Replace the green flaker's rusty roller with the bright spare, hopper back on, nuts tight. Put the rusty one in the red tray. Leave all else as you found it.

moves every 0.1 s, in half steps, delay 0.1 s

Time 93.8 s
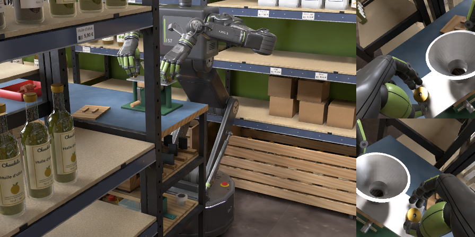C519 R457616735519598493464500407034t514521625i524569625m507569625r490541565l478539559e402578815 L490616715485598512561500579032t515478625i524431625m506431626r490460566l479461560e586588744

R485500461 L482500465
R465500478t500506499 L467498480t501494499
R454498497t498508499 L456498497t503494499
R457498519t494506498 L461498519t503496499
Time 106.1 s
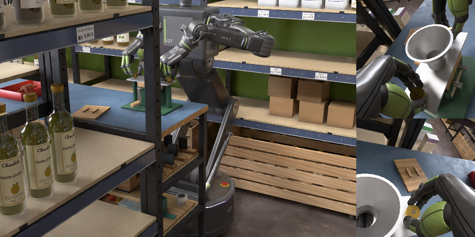C519 R455616738509598482412500452019t518530624i524563626m506565626r490543556l478542551e412574806 L489617719493598519594500535019t517471624i523437624m505436625r490457555l478458551e584589743

R498498506t500496500i500504500m500504500 Lt499503500i501496500m500495500
Rt500497500i500503500m500504500 Li500497500
Ri500502500m500502500 Li500499500m500499500
Rt499499500i500502500r500499502l500499501 Lt499500499i500501500
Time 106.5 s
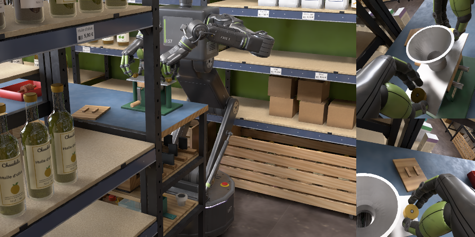C519 R455616739509598482412500453028t518526624i524568626m506569626r490543556l478542551e412573806 L489616719493598519594500535027t517475625i524434624m505432625r490457555l478458551e583589743

Rt498499500r500497503l501497503 Li500501500
Ri499501500r500498506l501498505
Rt498499500r500499504
R498498502500488500500r500500503l500500502 L500496504500488500500
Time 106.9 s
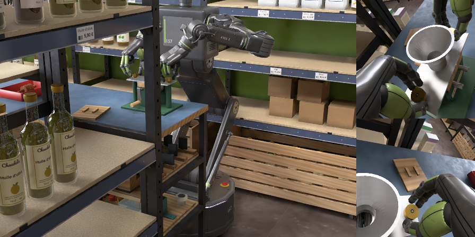C519 R455616739509598482412500452029t517525624i524569626m506570626r490540559l479539554e412573806 L489617719493598519594500535027t516475624i524435624m505432625r490457555l478458551e583589743

R498498502500472500500r500500502l500500502 L500496504500472500500
R498498504500464500500t499500500r500500502 L500496504500464500500
R498498504500462498500r500500502 L500498504500464500500t500501500i500499500r500501501l500501501
R498498502500462498500r500500502l501500502 L500498504498464500500i500498500m501499500r500501502
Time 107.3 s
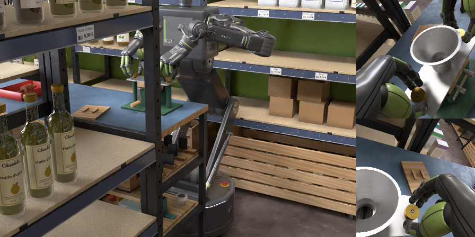C519 R455616739513598485423500436030t515525624i523569626m506570626r490540563l478539557e407574810 L489616719489598517585500553026t516475624i524435624m505432625r490457555l478458551e586588744

R498498500498464500500r500500502 L500498504498462500500t499500501i500497501r500501505l501502505
R498498502498464500500r500500502 L500498504500462498500r500501504l501501504
R500496502500464500500l500500501e476502522 L502498504500464498500r500501507l501501506
R500498502500464500500 L500496504500464500500
